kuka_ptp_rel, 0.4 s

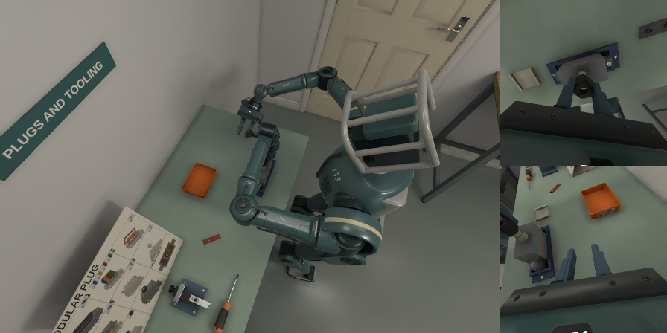R joints 73 57 -84 87 -48 53 -72, 520 -182 114, 13 80 -59, 99 -17 0, 29. L joints 84 5 -84 96 -95 96 59, 379 -63 132, 0 0 -100, -52 -85 0, 31. Torso joints 383. Base. Camera 257 521 1096, 15 -48 -86, -94 -33 2

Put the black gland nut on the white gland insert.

R: PTP_REL {A1 0.02, A2 -0.05, A3 -0.01, A4 -0.04, A5 -0.02, A6 0.01, A7 0.04}
L: PTP_REL {A1 -0.35, A2 0.12, A3 -0.36, A4 -0.01, A5 -0.37, A6 -0.38, A7 -0.13}
L: GRIP(0.0)
